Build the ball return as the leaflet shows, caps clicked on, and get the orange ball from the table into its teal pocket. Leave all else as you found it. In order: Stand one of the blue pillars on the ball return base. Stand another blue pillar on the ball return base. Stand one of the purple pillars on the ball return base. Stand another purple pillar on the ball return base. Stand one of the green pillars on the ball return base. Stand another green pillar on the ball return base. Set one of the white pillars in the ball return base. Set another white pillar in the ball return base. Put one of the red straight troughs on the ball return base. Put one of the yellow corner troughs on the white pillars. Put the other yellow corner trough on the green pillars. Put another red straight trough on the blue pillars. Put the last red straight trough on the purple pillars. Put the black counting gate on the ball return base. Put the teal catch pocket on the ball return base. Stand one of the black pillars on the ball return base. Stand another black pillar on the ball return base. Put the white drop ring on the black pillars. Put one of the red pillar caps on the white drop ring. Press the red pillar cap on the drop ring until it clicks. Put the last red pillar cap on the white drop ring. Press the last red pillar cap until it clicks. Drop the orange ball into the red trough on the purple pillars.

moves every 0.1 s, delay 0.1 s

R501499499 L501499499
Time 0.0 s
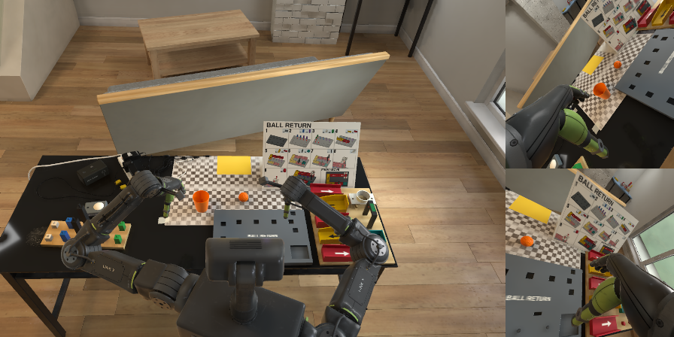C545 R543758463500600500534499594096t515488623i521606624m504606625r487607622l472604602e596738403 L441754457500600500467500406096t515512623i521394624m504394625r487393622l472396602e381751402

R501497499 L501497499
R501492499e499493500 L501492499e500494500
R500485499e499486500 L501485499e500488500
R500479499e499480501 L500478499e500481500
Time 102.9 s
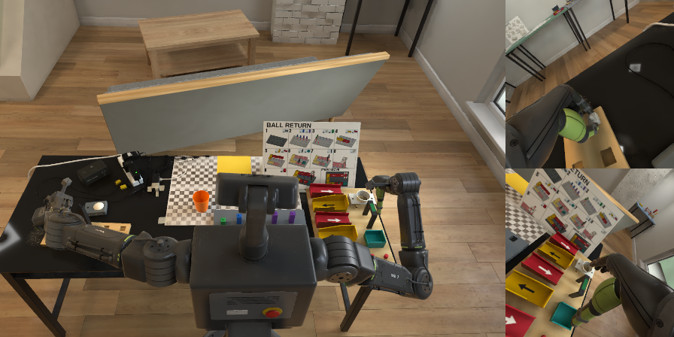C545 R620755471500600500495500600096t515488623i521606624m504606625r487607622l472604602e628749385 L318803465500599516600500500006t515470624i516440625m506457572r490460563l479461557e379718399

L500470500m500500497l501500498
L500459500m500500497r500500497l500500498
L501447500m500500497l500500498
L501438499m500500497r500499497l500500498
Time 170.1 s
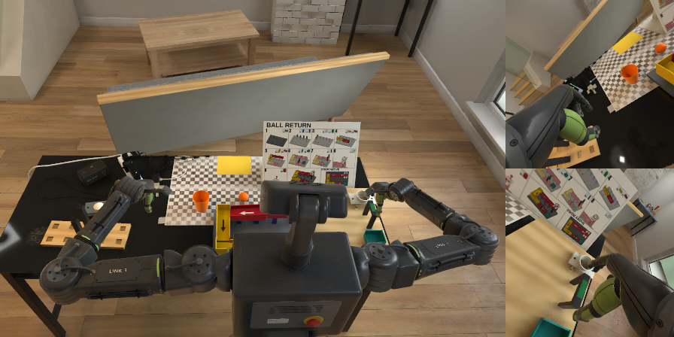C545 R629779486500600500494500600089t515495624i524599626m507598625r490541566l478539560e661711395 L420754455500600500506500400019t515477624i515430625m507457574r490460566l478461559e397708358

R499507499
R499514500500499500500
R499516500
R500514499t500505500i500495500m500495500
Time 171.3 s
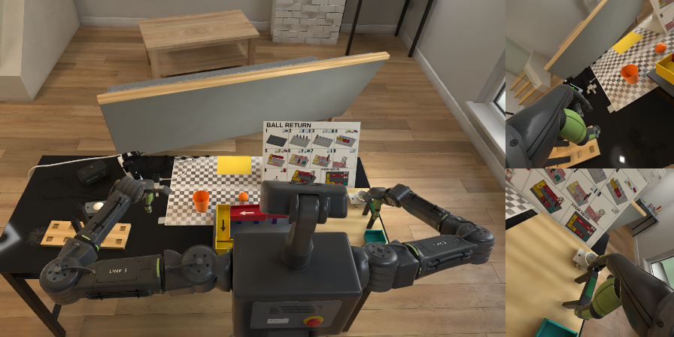C545 R628787486500600500493500600073t515502624i524590625m506590625r490541566l478539560e661713396 L420754455500600500506500400019t515477624i515430625m507457574r490460566l478461559e397708358

Rt501517500i499495500m500493499r500500497
R500497500i500493500m500492499l501500497
R499489499r500500497
R496481498t500514500r500500497l501500498
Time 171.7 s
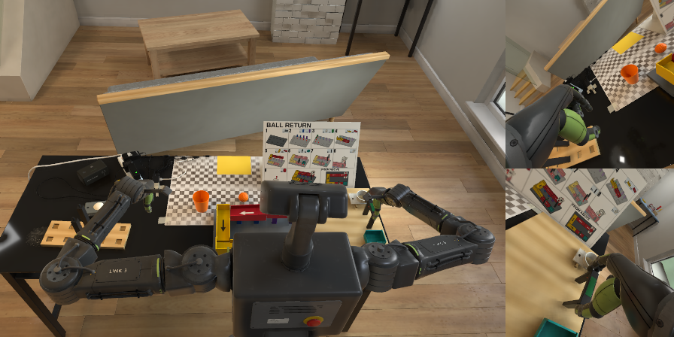C545 R628787486500600500493500600071t515504625i524590625m506590625r490540563l479539558e661713396 L420754455500600500506500400019t515477624i515430625m507457574r490460566l478461559e397708358

R483478492500500501500l501500498
R468478485500500502500r500500497l500500498
R455483478500500502500
R447488474500500503500r500500497l500500498
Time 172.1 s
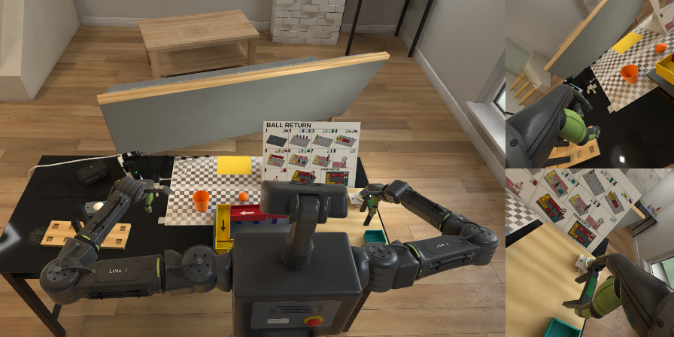C545 R621778483499600500493500600071t515504625i524590625m506590625r490540560l479539555e661711394 L420754455500600500506500400019t515477624i515430625m507457574r490460566l478461559e397708358

R444492473500500503500
R443492474500500503500r500501498l500501498
R443492473500500503500e490504524
R443492473500500503500
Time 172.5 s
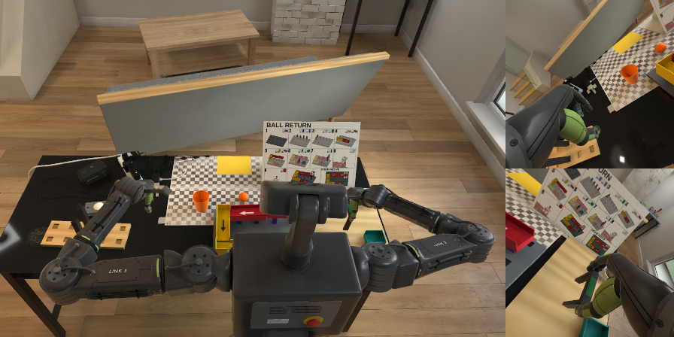C545 R597774472495600500493499600071t515504625i524590625m506590625r491540558l479540553e660713398 L420754455500600500506500400019t515477624i515430625m507457574r490460566l478461559e397708358

R444491473500500503500r499501499l500501499
R443491473499500503500
R443492473499500503500
R444492473500500503500r500502499l500501499e459512547
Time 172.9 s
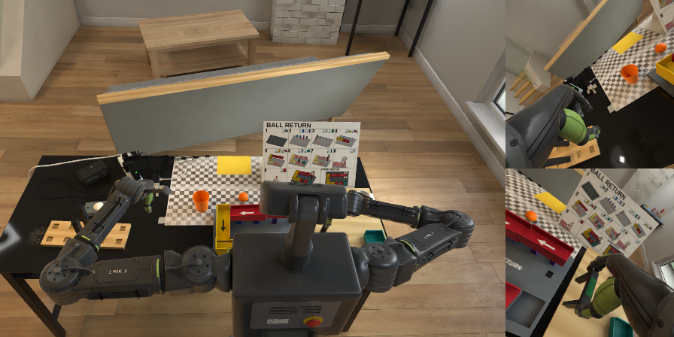C545 R572770460490600500494499600071t515504625i524590625m506590625r490542557l478541552e653717413 L420754455500600500506500400019t515477624i515430625m507457574r490460566l478461559e397708358

R444492473500500503500
R444492473500500503500
R447495474500500503500
R455499477500500502500e443514529
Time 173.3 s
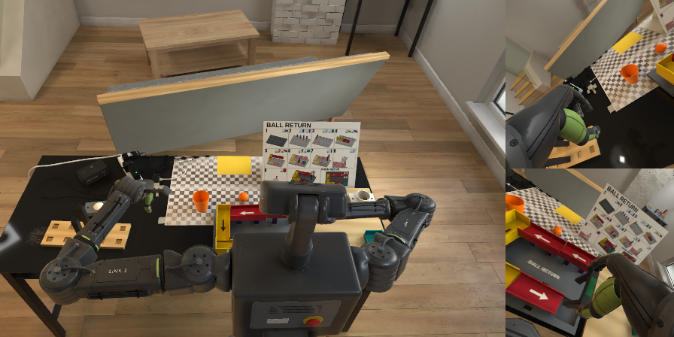C545 R547767449485599500494499600071t515504625i524590625m506590625r490543556l478542551e632723434 L420755455500600500506500400019t515477624i515430625m507457574r490460566l478461559e397708358

R470508485e462513516
R486516492500500501500e482512504
R497515497
R501508499
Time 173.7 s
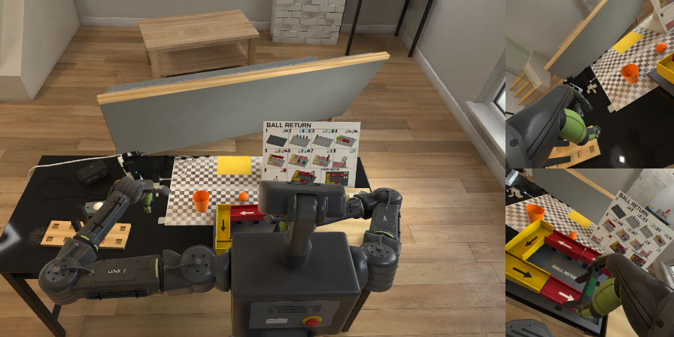C545 R533771443484599500494499600071t515504625i524590625m506590625r490543556l478542551e616729442 L420755455500600500506500400019t515477624i515430625m507457574r490460566l478461559e397708358

R501503499
hold
hold
hold
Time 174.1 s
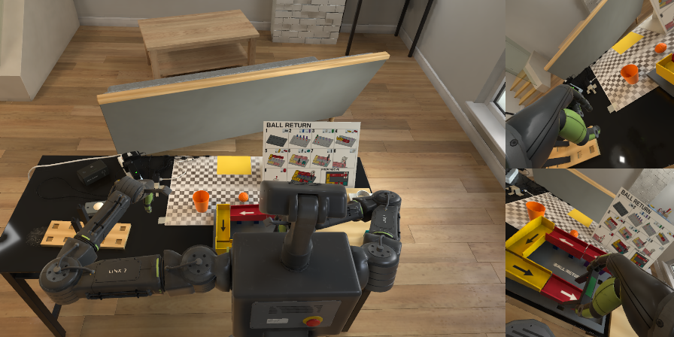C545 R533773442483599500494499600071t515504625i524590625m506590625r490543556l478542551e616731441 L420754455500600500506500400019t515477624i515430625m507457574r490460566l478461559e397708358

R499507499498498501500
R496515498497496501500
R497521498
R500521498
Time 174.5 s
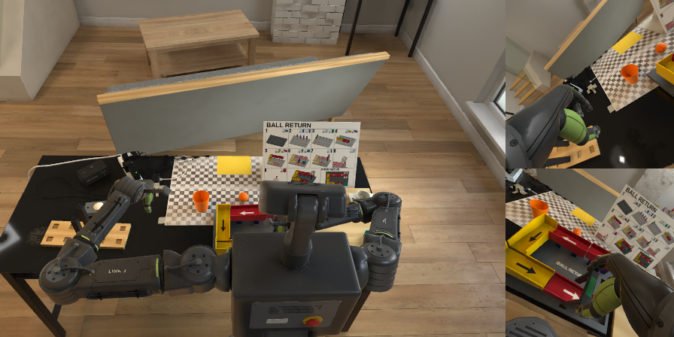C545 R532776442482598497492502600071t515504625i524590625m506590625r490543556l478542551e616732440 L420755455500600500506500400019t515477624i515430625m507457574r490460566l478461559e397708358

R501514499
hold
hold
hold
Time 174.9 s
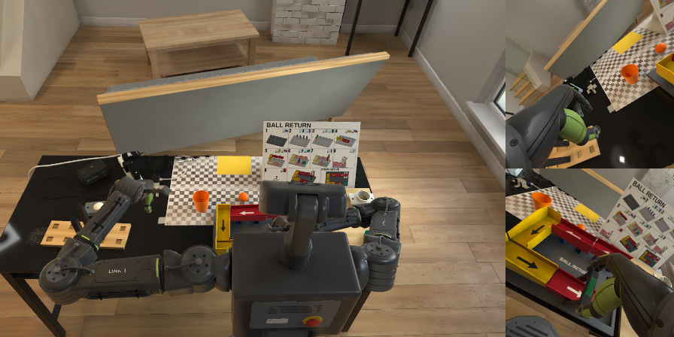C545 R531783442482598497491502600071t515504625i524590625m506590625r490543556l478542551e617736439 L420755455500600500506500400019t515477624i515430625m507457574r490460566l478461559e397708358

R502500499
R502502499
R501502499
R501502500
R501501501
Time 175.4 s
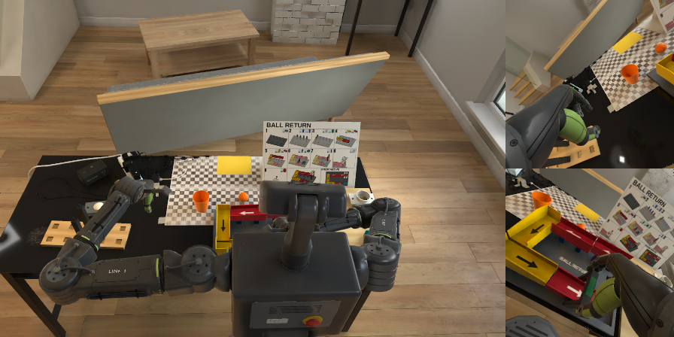C545 R531783442482598497491502600071t515504625i524590625m506590625r490543556l478542551e617736438 L420755455500600500506500400019t515477624i515430625m507457574r490460566l478461559e397708358

R501501502
R502500501
R504500499
R504499499
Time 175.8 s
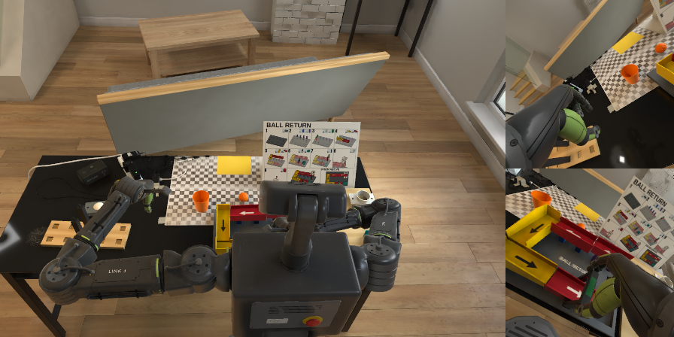C545 R531784442482598497491502600071t515504625i524590625m506590625r490543556l478542551e617736438 L420755455500600500506500400019t515477624i515430625m507457574r490460566l478461559e397708358

R503500499501499499500
R499500499501499496500e490497506
R495500499501500493500
R491500499501500490500
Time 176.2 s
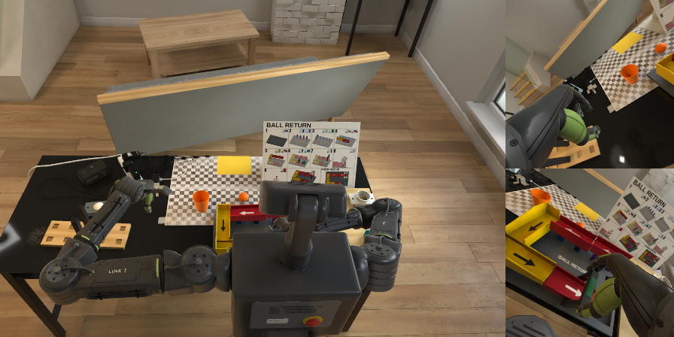C545 R532784442485599497490501600071t515504625i524590625m506590625r490543556l478542551e617736439 L420754455500600500506500400019t515477624i515430625m507457574r490460566l478461559e397708358

R489500498501500490500
R493499498501500493500
hold
hold
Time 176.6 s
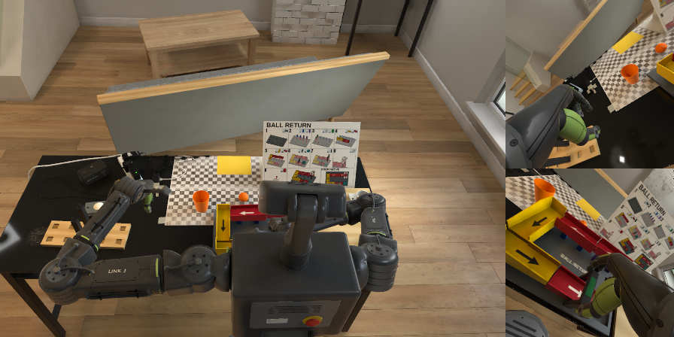C545 R529785442497600498491502600071t515504625i524589625m506590625r490543556l478542551e606736443 L420755455500600500506500400019t515477624i515430625m507457574r490460566l478461559e397708358

hold
Rt499514500m500492500
hold
R500500500
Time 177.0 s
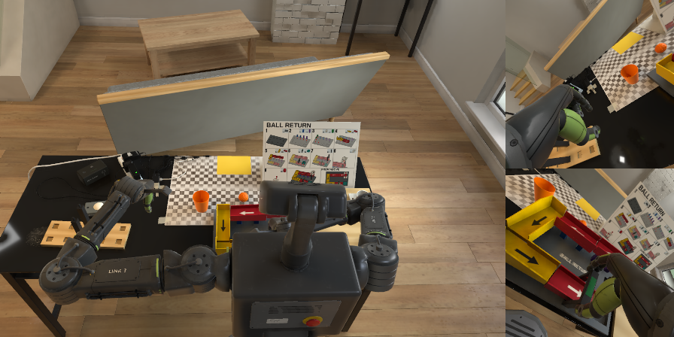C545 R529785442498600498491501600071t515504625i524589625m506590625r490543556l478542551e605736443 L420754455500600500506500400019t515477624i515430625m507457574r490460566l478461559e397708358

hold
hold
hold
R499504499500501498500
R497507499500501497500t500510500i499496500m500494499
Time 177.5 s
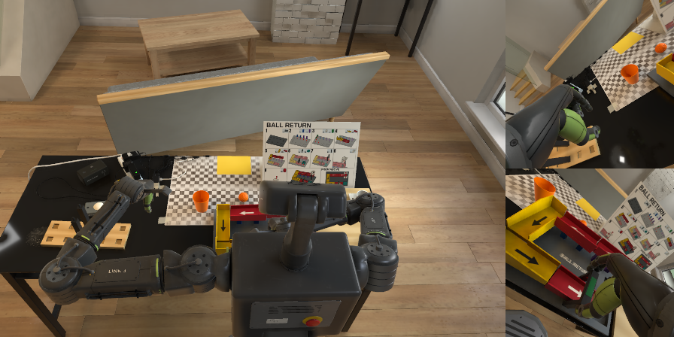C545 R529785442498600498491501600071t514504625i524589625m506590625r490543556l478542551e605736443 L420755455500600500506500400019t515477624i515430625m507457574r490460566l478461559e397708358

R498505499501501497500t500503500i500499500m500498500
R500501499t500499500i500501500m500501500
R501500499500500500500t500497500i500503500m500503500
Rt500495500i500505500m500505500
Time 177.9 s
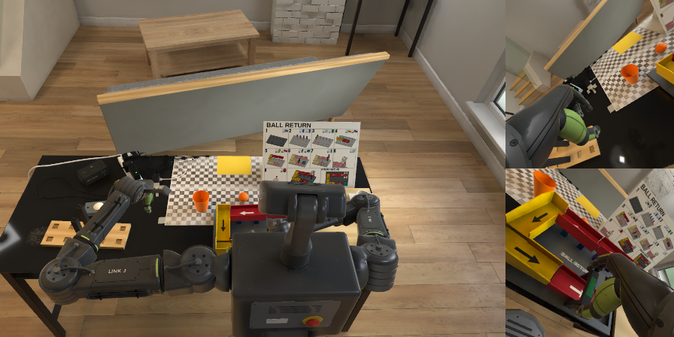C545 R528787442502600499492501600073t514503624i525590625m506591625r490543556l478542551e602737443 L420755455500600500506500400019t515477624i515430625m507457574r490460566l478461559e397708358

Rt501492500i500509500m500508500r500498504l500498503
Rt501494500i499507500m500506500r500499503
Ri499503500r500498507l501498506
R501497499t500505500i499495500m501495500r500498508l501499507
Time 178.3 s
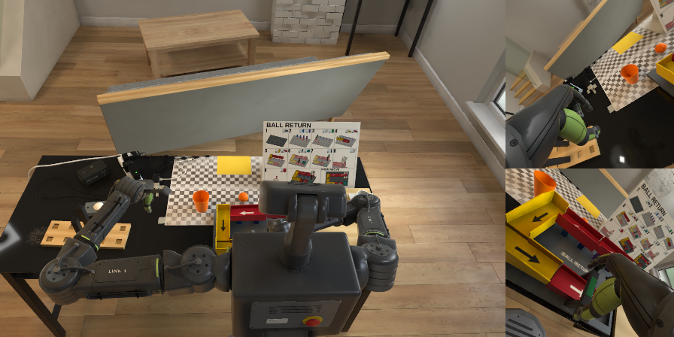C545 R528787442501600499492502600089t515495624i524599625m506599625r490542558l478540553e602737443 L420755455500600500506500400019t515477624i515430625m507457574r490460566l478461559e397708358

R501486499i500495500m501495500e497492504
R503475500i500495500m500495500e499486506
R516472503500500499500t500504500i500495500m500495500e512482504
R533476507500500497500i500499500m500498500e528473502
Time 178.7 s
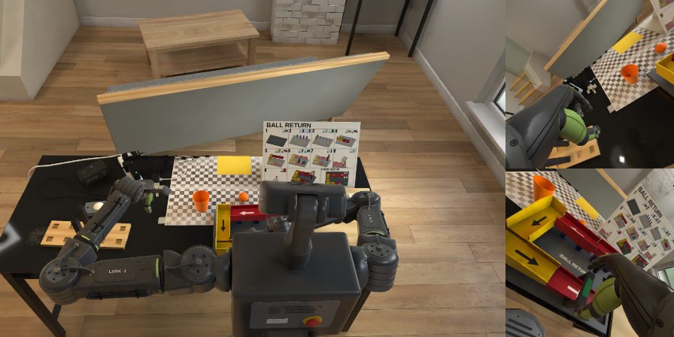C545 R528782442501600499492501600079t515500624i524594625m507594625r490540566l479539560e602734444 L420755455500600500506500400019t515477624i515430625m507457574r490460566l478461559e397708358

R550488510501501496500t500508501i500497501m500496500r500501498l500500498e546468496
R561500511501501495500t500502500i500499500m500499500r500501500l500499500e558475484
R565505512500501494500t500507500i500495500m500496500r500500498l500500499e563484473
R566506512500500494500t500499500i500502500m500499500r500500501l500500501e561485464
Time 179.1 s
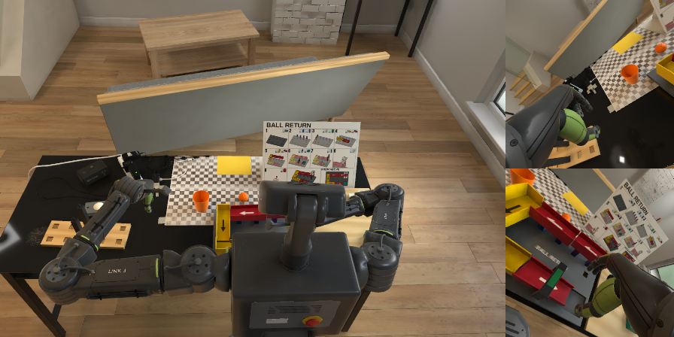C545 R547777446507600500493501600070t515506625i524591626m506590625r490541565l478539559e620723441 L420754455500600500506500400019t515477624i515430625m507457574r490460566l478461559e397708358

R564506512500500494500t500506500i500498500m500496500r500500499l501500499e559488457
R564506511500500494500t500496500i500501500m500501500r500500501l501500501
R565506511501501494500
R566506512501501494500l500500501
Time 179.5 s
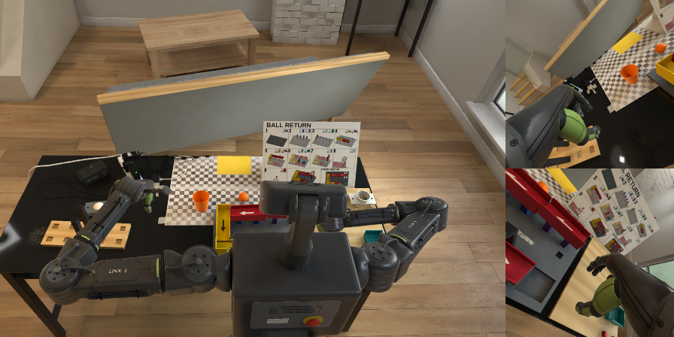C545 R575780451516599500493502600065t515508625i523589626m506587625r490540565l479539559e646718422 L420755455500600500506500400019t515477624i515430625m507457574r490460566l478461559e397708358

R565506512501500494500
R565506512501500495500
R563506512501501495500
R561506512501501495500
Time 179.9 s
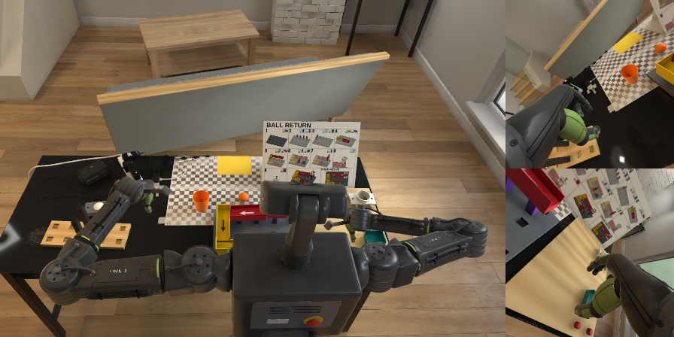C545 R603783456525597501493501600071t515504625i524590626m506589625r490540566l479539560e660713398 L420754455500600500506500400019t515477624i515430625m507457574r490460566l478461559e397708358

R552508510501500495500
R541512507500500496500
R525517505500500497500
R512518503
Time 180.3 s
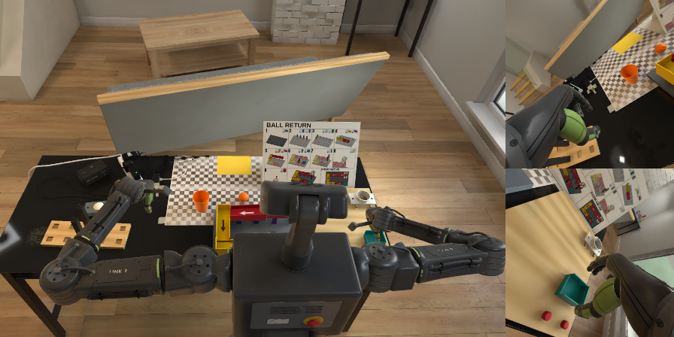C545 R626787460531595501494501600071t515504625i524590626m506589625r490540566l479539560e664710385 L420754454500600500506500400019t515477624i515430625m507457574r490460566l478461559e397708358

R504512501
R501504500
hold
hold
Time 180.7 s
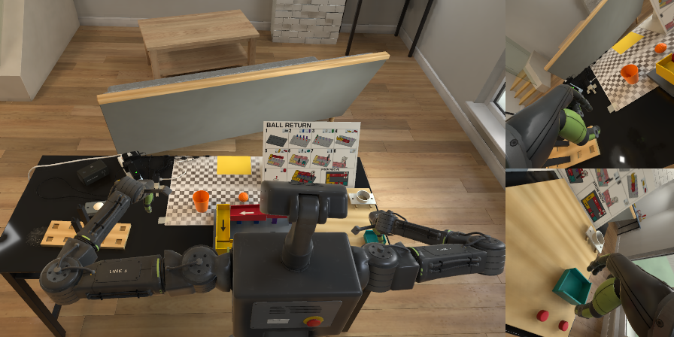C545 R629792461532595501494501600071t515504625i524590626m506589625r490540566l479539560e663711386 L420754455500600500506500400019t515477624i515430625m507457574r490460566l478461559e397708358

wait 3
R500499501
hold
R500499500
hold
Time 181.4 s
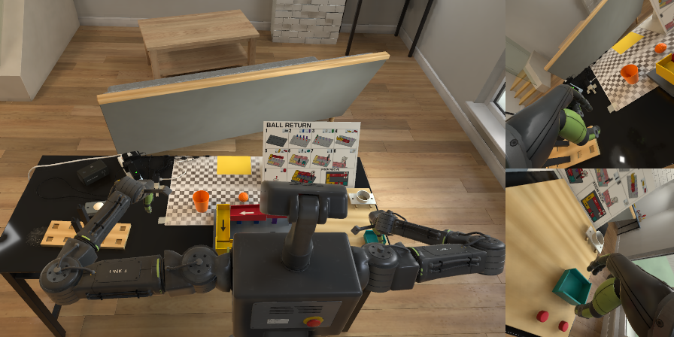C545 R629792461532595501494500600071t515504625i524590626m506589625r490540566l479539560e663711386 L420754455500600500506500400019t515477624i515430625m507457574r490460566l478461559e397708358

hold
R501508499
R501517499500499500500
R501519500
R501516500t500503500i500497500m500495500
